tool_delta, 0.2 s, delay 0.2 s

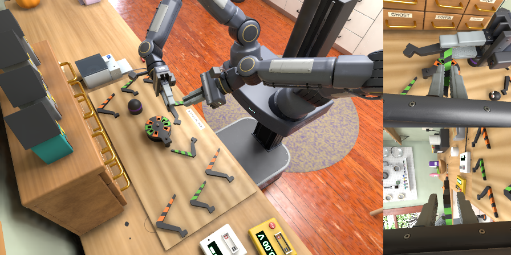R -66 602 513, 35 23 -91, -18 97 18, 30. L -12 597 527, -84 54 -4, -18 -21 96, 9. Base. Camera 821, 0 82 58, 100 0 0

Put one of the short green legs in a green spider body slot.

R501500512500500500500 L500500500500500500492 B500500500
